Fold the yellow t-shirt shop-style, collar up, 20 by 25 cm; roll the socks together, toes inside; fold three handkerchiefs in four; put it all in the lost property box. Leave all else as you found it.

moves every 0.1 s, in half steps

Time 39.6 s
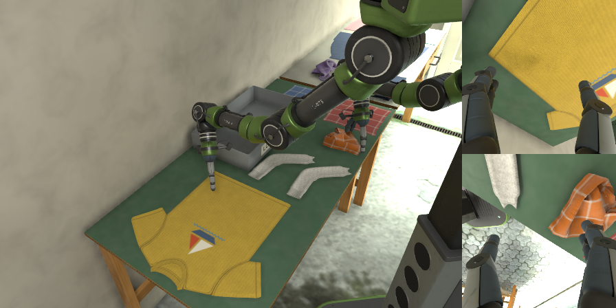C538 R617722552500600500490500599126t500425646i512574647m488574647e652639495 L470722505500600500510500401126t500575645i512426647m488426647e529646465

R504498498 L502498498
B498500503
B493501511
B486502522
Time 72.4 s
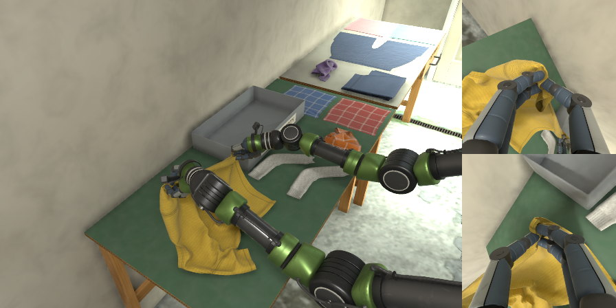C538 R495706512442570541582550528000t500492645i512504646m488502647e612671443 L446682445443571542487442580000t500511644i512500646m488499645e548669356

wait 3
R505496495 L506496497 B501500500
R507496495 L507496495 B502500500
R509496493 L509498493 B504500500
R511498493 L511498491 B505500500
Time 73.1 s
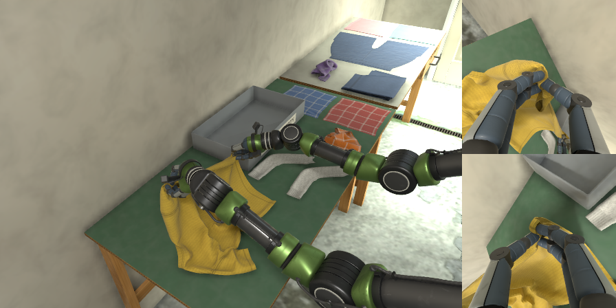C538 R495706512442570541582550528000t500492645i512504646m488502647e612672443 L446681445443571542487442580000t500511644i512500646m488499645e548670356

R513498490 L513498490 B506500500
R515498488 L515498488 B506500500
R516496486 L517496488 B507500499
R520498485 L518498486 B508500499
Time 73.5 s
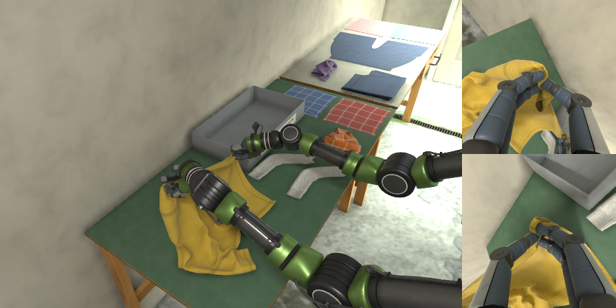C538 R494706512442570541582550528000t500492645i512504646m488502647e612675443 L446682446443571542487442580000t500511644i512500646m488499645e547672356

R520498485 L520496483 B510500499
R522498483 L522498483 B511500500
R522498483 L524498481 B511500500
R526498481 L526500481 B511500500
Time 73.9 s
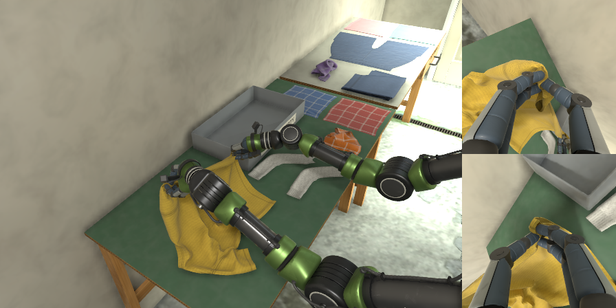C538 R494706513442571541582550528000t500492645i512504646m488502647e611679443 L446682446443571542487442580000t500511644i512500646m488499645e546676357

R527496478 L527496478 B512500499
R529496476 L529498476 B514500499
R529498476 L529498476 B515500500
R529500478 L529500476 B515500500
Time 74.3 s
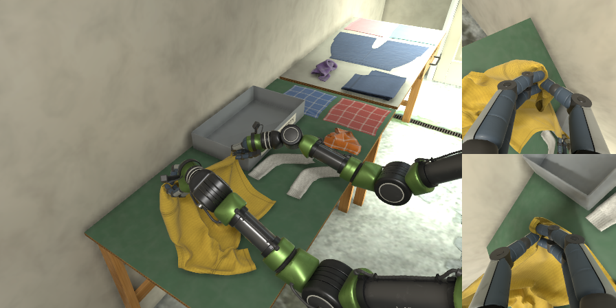C538 R494706513442570542582550528000t500492645i512504646m488502647e611684444 L446681446443571542487442580000t500511644i512500646m488499645e545680358

R531498476 L531498476 B515500499
R535498473 L535498473 B516500499
R537496473 L537496473 B516500499
R535498473 L537498473 B517500500
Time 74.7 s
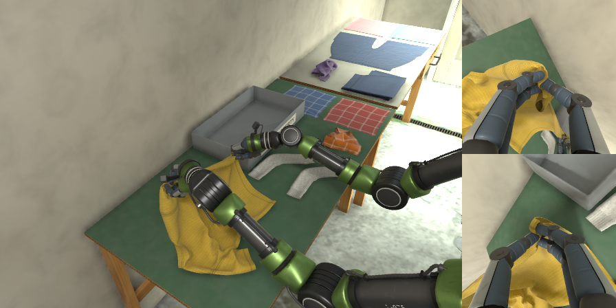C538 R494706513443570542582550528000t500492645i512504646m488502647e611689444 L446681446443571542487442580000t500511644i512500646m488499645e543685359

R535500473 L537498471 B517500499
R535498471 L537498471 B518500500
R537500471 L537500471 B518500499
R539498471 L539498471500498500500 B518500499
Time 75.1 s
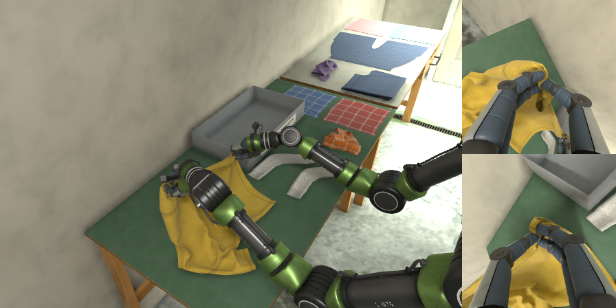C538 R494706513443570542582550528000t500492645i512504646m488502647e610693444 L445681446443570542487442580000t500511644i512500646m488499645e542689360

R539498471 L538498469 B518500499
R539498471 L538498469 B518500500
R539498471 L538498469 B519500500
R537498471500498500500 L538500469 B518500499
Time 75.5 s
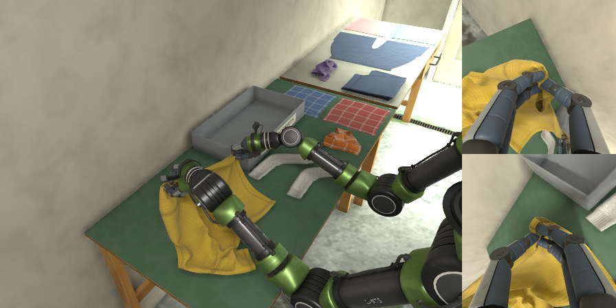C538 R494706513443570542582550527000t500492645i512504646m488502647e609697445 L446681446443571542487442580000t500511644i512500646m488499645e540693361

R537500471 L539498471 B518500499
R539498471 L539498471 B518500499
R539498471 L539496471 B518500499
R537498471 L537498471 B518500499
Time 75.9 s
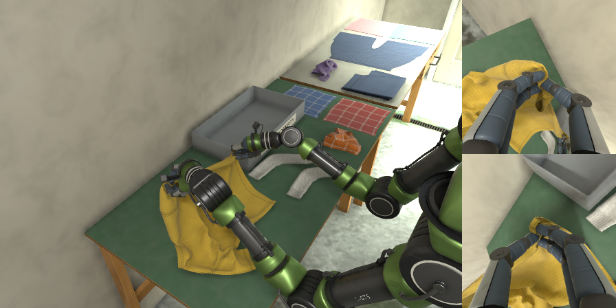C538 R495706513442570542582550528000t500492645i512504646m488502647e609700446 L446681446443571542487442580000t500511644i512500646m488499645e538696362

R535498473 L537498471 B518500500
R535498473 L537500471 B517500500
R535498473 L535500471 B516500499
R535498473 L535498473 B516501499
